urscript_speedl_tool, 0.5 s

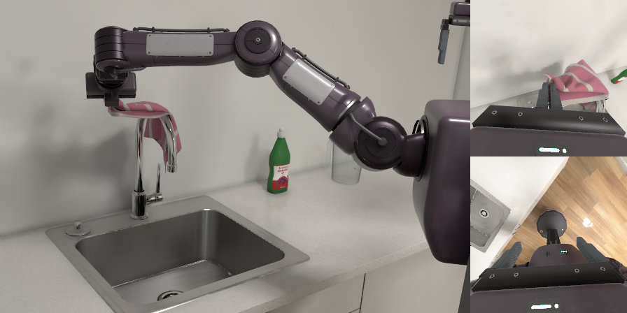R 522 151 1225, 0 100 0, 99 0 -15, 110. L -291 311 1347, -20 57 80, 97 -1 25, 2. Camera 1607, 2 31 95, 100 -5 0

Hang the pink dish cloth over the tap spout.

speedl(in_tool([0.000, 0.000, 0.000, 0.00, 0.00, 0.00]), a=5) # right
rq_move(0) # right
speedl(in_tool([-0.104, 0.022, 0.085, -0.21, 0.03, 0.15]), a=5) # left
rq_move(253) # left
